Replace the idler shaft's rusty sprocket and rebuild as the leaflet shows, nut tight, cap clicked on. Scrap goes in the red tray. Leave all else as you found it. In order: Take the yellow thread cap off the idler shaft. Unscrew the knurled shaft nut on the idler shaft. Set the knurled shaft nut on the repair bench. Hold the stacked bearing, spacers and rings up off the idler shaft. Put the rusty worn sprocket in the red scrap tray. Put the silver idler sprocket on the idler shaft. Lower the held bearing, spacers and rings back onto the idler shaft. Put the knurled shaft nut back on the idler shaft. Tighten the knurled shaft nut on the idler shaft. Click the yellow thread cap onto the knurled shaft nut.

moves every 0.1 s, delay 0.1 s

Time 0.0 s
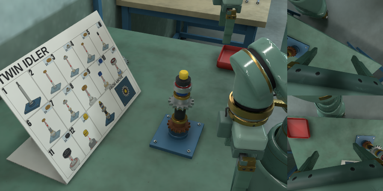C537 R560599449500600500489500401110e562540522 L543616341499600500489500401110e606571305

hold
L500501500500503500500
L498504500500508501500
L496508500500518501500
R501499500 L494513501501528501500
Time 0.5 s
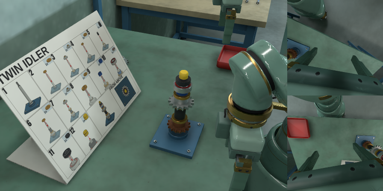C537 R560599449500600500489500401110e562540522 L542618341499600500480500402110e606571305

L491517501502538502500
L489521502502544502500e494474500
L487520502502547502500e484450502
L485518503502549502500
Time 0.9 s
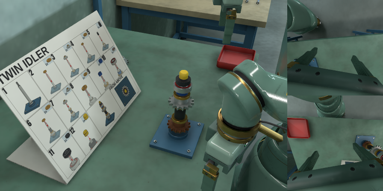C537 R560599449500600500489500401110e562540522 L538626341498600503428501430110e604566305

L482515507502549502500
L480512509502548501500
L477507513501548501500
L474502517500548501500
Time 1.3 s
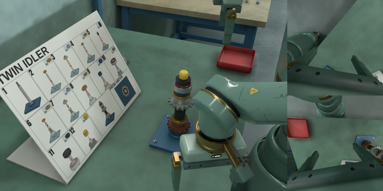C537 R560599449500600500489500401110e562540522 L530632345501600506400501497110e591550310

L470494522499545501500
L466485527498540502500
L466475531496532504500e470487526
L468467533495524505500e476483526
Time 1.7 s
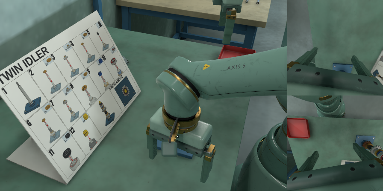C537 R560599449500600500489500401110e562540522 L516629355502600502419500558110e575544321

L472462534495514505500e481478527
L475457533494506506500e485475528
L481454530493499507500e490473527
L487451529493494508500e494477523
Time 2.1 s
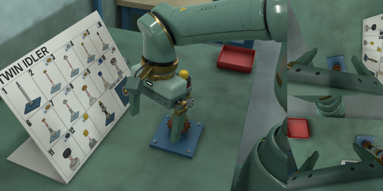C537 R560599449500600500489500401110e562540522 L505611370493600493431501572110e566535333

L494453524493490507500e496486516
L501457519493488506500e498489512
L503466513495489504500e499491509
L504478508497492503500e499495506
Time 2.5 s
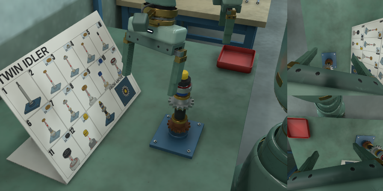C537 R560599449500600500489500401110e562540522 L503592380485597481421500561110e564527341

L503489504498496501500
hold
L501499500500499500500
hold
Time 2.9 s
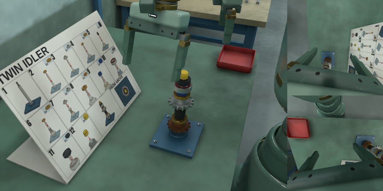C537 R560599449500600500489500401110e562540522 L504588381485596478417500556110e564525343

L501500500500500500500
B500502500
B499508500
B497516500
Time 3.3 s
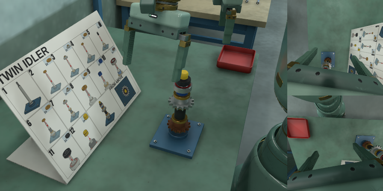C537 R560599449500600500489500401110e562540522 L504588381485596478417500556110e564525343

B495524499
B494531499
B494536499
L500500499 B493541499
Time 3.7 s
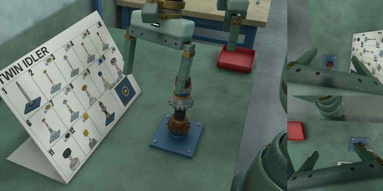C537 R561599437500600500489500401110e563540512 L505588369485596478417500556110e565525333

B492546499
B491548499
B491549499
B491549498
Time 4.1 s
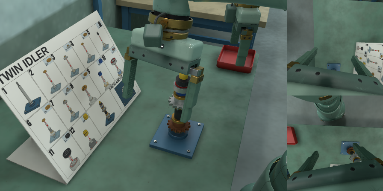C537 R562599417500600500488500401110e564540492 L506588349485596478417500556110e566525313

B492547498
B493544499
B493540499
B494534499
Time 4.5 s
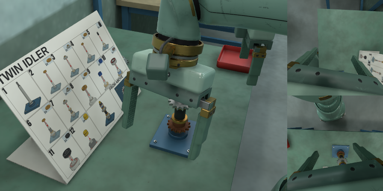C537 R563599397500600500488500401110e565540472 L506588329485596478418500557110e566525293

B495528500
B496521500
B498513500
hold
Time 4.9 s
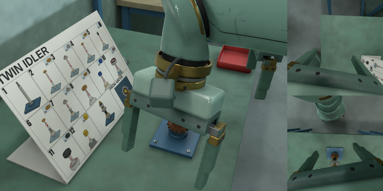C537 R564599385500600501488501401110e566540459 L507588318485596478418500557110e567525280

hold
hold
hold
hold
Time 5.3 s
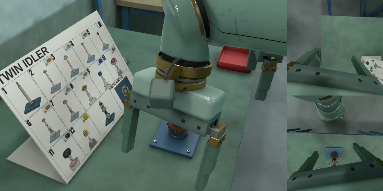C537 R564599385500600500488500401110e566540458 L507588318485596478418500557110e567525279

hold
hold
L503502496500504500500
L507506491499508500500
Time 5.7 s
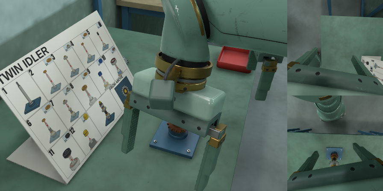C537 R564599385500600500488500401110e566540458 L507588318485596478418500558110e567525279

L512512483499515501500
L517518476499522502500
L522523470498528502500
L524527467498532503500
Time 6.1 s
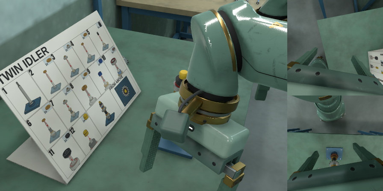C537 R564599385500600500488500401110e566540458 L513594309477596482437500577110e572531268

L526530467498533505500
L527532469498532506500
L526535472498530508500
L526537476498528511500
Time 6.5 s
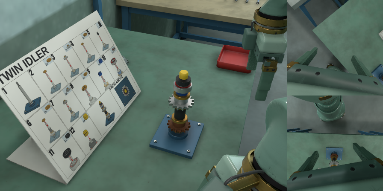C537 R564599385500600500488500401110e566540458 L524608295463592494481499598110e591550247

L526539485499526515500
R500499500500500500460 L524540495501523519500e572553497
R499494501500502500460 L520537511503518522500e566550507
R497488502500504500460 L516531528505515522460e553546513
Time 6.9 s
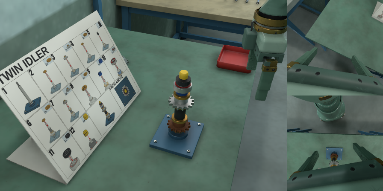C537 R564599385500600500488500401095e566540458 L534625290441580511518500598110e621575240

R491477504500508500464 L511522545506516520460e530537514
R484469507500514500500 L508515555506517516463e510530512
R476468511500522500500 L506508561505518511500e491524508
R468472514500530500500 L504504563504518507500e475519505
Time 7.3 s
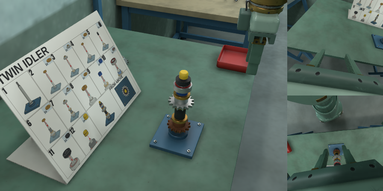C537 R558588387500600500471500404044e569535459 L539634310427560533542500591064e635592245

R462485516500536500500 L502502562503518503500e464520506
R459500518500538500500 L501501561501517500500e460526512
R458514518500538500500 L500500560500515499500e459533521
R461522517500536501500 L500499560499514498500e459537530
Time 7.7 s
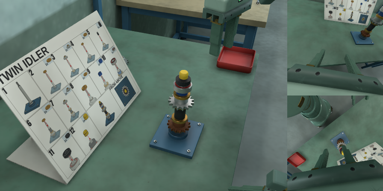C537 R541584394501600500426500433044e570533461 L539634337435556552563501578064e622604250

R467526515501531501500 L499500559498512497500e459539538
R473524512501525501500 L498500559498510497500e460536546
R481518507500517501500 L497500558497508496500e461532551
R489512504500510501500 L496500556497507496500e463525554
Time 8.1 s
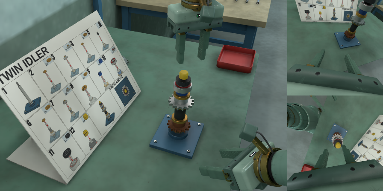C537 R528594400501600500404501471044e567540462 L539634363446559560575500567064e605621267

R496506502500505501500 L496500550497505497500e469518550
L497500542497503498500e476511544
L498501529498502498500e484506530
L499500517
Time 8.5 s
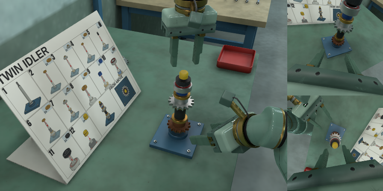C537 R526596401500600500403500478044e567542462 L537634384452563561579500561064e591630289

L500500507
L500500502499500500500
hold
hold
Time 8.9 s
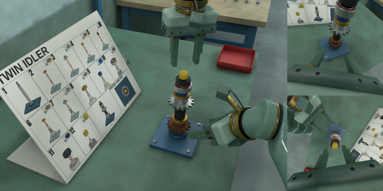C537 R526596401500600500403500478044e567542462 L537635387453564561579500561064e589631294

hold
hold
L500500499
R501499499 L500500498
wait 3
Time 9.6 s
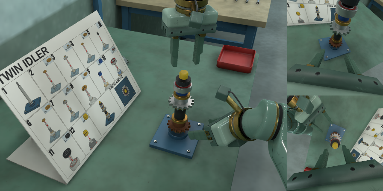C537 R526596401500600500403500477044e567542462 L537635386453564561579500561064e589631294

R500503500
R500507500
R501513500
R501518500
R501516500
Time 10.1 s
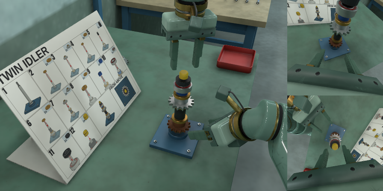C537 R526599401500600500403500478044e566544462 L537635386453564561579500561064e589631294

R501510500
hold
hold
R500499500500500500460
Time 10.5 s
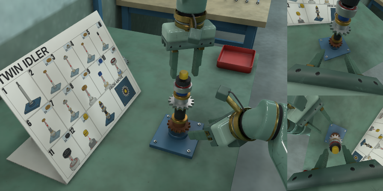C537 R526604401500600500403500477044e566547462 L537635386453564561579500561064e589631294

R500500500500500500460
R501500500500500500460
R501500500500500500490
R501500500500500500490
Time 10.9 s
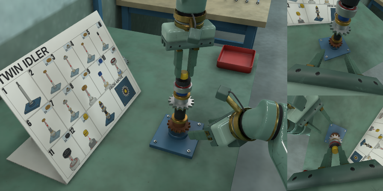C537 R526604401500600500403500478021e565547462 L537635386453564561579500561064e589631294

R501500500500500500490
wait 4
R501496500
R501490500
R501480501
R503475504500502500500
R506474513500507500500
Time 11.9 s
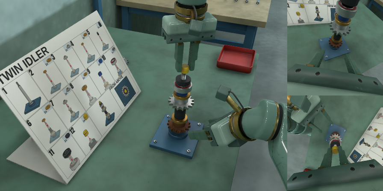C537 R526599401500600500402500478021e566545462 L537635386453564561579500561064e589631294

R511478523500514500500
R515492531500525500500
R516508535500535499500
R514523533500541499500
